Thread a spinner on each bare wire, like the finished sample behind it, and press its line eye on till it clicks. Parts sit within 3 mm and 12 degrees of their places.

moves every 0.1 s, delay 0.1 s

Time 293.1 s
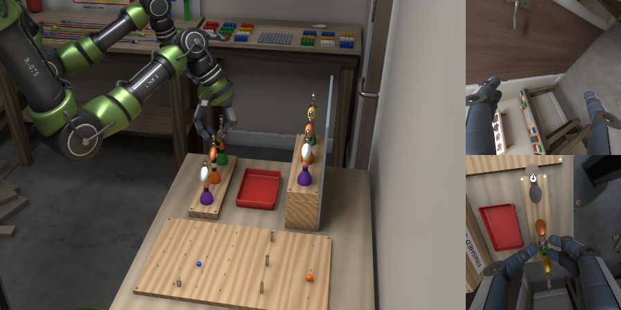C532 R488668547493600501403493523015t500483645i512517647m488512646e417634490 L482650627576556533448583478126t500575645i512426647m488426647e374636580

R499497499
R499493499
R499486499m500501500
R499479498
R498476492500501500500
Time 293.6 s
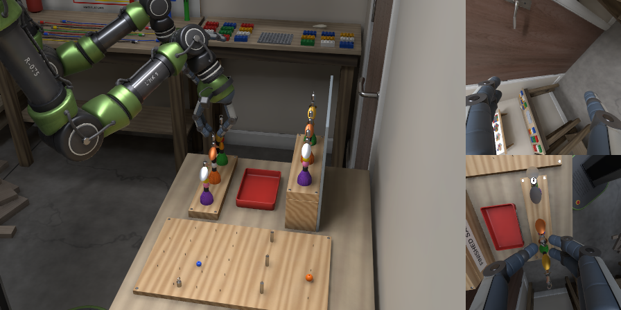C532 R488665547493600501403493523016t500483645i512517647m488515646e417634491 L482650627576556533448583478126t500575645i512426647m488426647e374636580

R496479481500504500500
R494486469500509500500
R492494459500515500500
R491500454500520500500
R490505451500522500500
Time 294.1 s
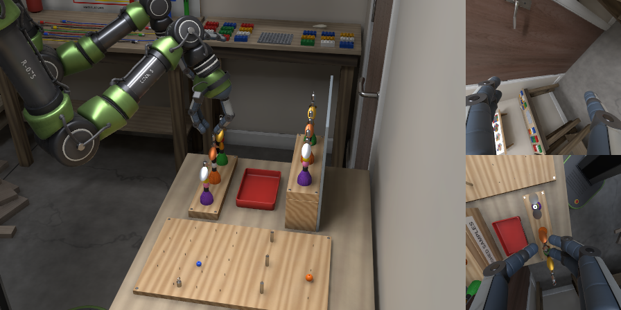C532 R487659536493600503407493535016t500483645i512517647m488516646e416635487 L482650627576556533448583478126t500575645i512426647m488426647e374636580

R490509451500522500500
R491511451499522500500
R491512452499522500500
R491513452499522500500
R491515453500522500500
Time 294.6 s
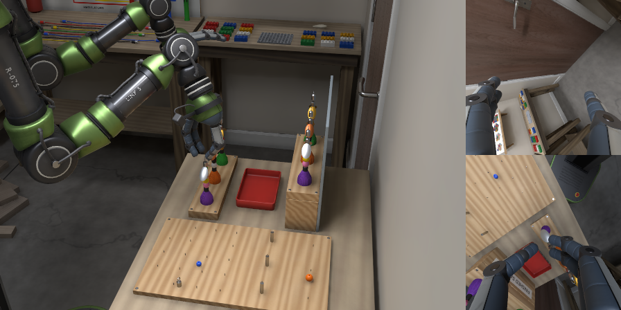C532 R483663514495600505424493565016t500483645i512517647m488516646e408638477 L482650627576556533448583478126t500575645i512426647m488426647e375636580

R491516453500522500500
R491517453499522500500
R491517453499522500500
R491518454499522500500
R491518454500522500500
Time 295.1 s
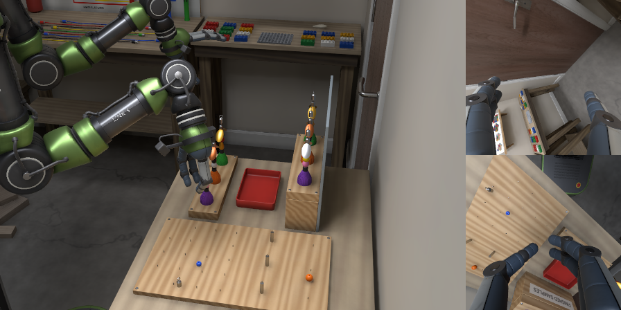C532 R480671493497600506451493587016t500483645i512517647m488516646e399639470 L482650627576556533448583478126t500575645i512426647m488426647e375636580

R491519455500522500500
R491520455499522500500
R491522455499523500500
R491523456499523500500
R491523457499522500500
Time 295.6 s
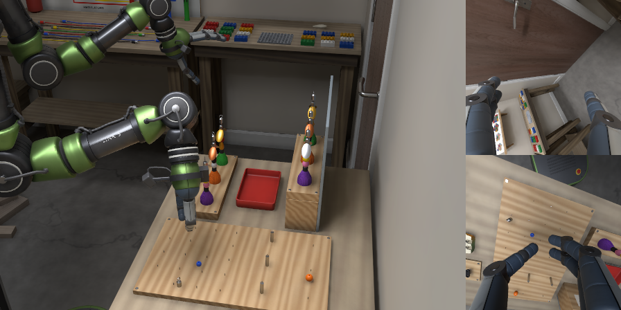C532 R476680472499600507484492598016t500483645i512517647m488516646e391639468 L482650627576556533448583478126t500575645i512426647m488426647e375636580

R491524459499522500500
R493524463499519500500
R494523470500515500500
R495520479500509500500
R497516487
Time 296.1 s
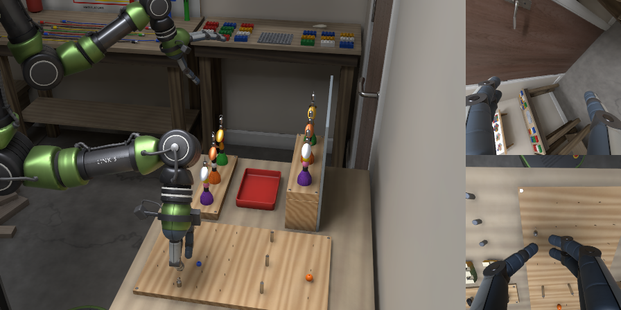C532 R474691456500600508513492599016t500483645i512517647m488516646e389639469 L482650627576556533448583478126t500575645i512426647m488426647e375636580

R497511493
R498507496
R499504499
R499503500
hold
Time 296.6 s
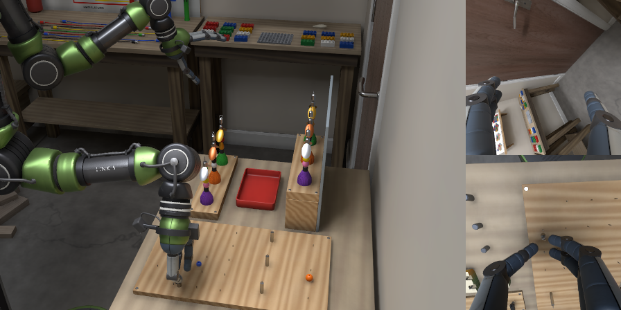C532 R473695453501600507515493599016t500483645i512517647m488516646e389639470 L482650627576556533448583478126t500575645i512426647m488426647e375636580

hold
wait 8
R499504500
R499509500
R499514500
R500515500
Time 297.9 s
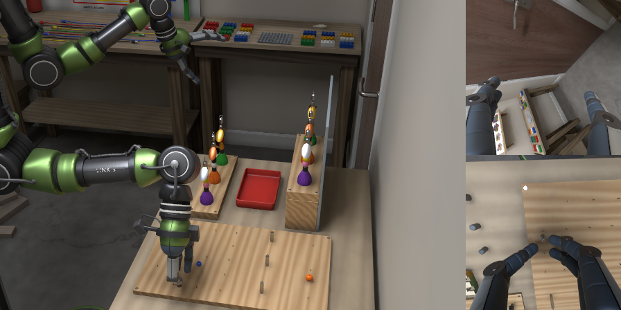C532 R473698453501600507515493599016t500483645i512517647m488516646e389639470 L482650627576556533448583478126t500575645i512426647m488426647e375636580

R500513500
R499510500
hold
hold
R499500500
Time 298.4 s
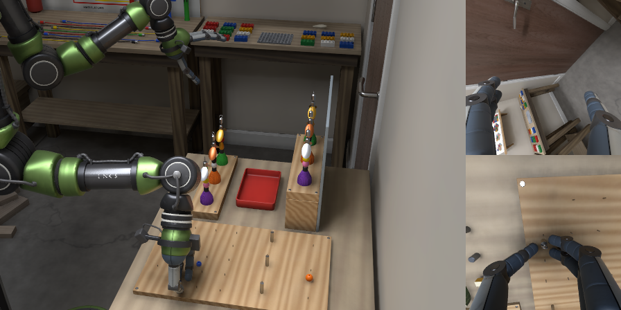C532 R473703453501600507515493599016t500483645i512517647m488516646e389639470 L482650627576556533448583478126t500575645i512426647m488426647e375636580

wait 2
Rt500504500i500494499m500496500
hold
Rt500504500m500496500
Rt500504500i500495500m500495500
Rt500504500i500496500m500495500
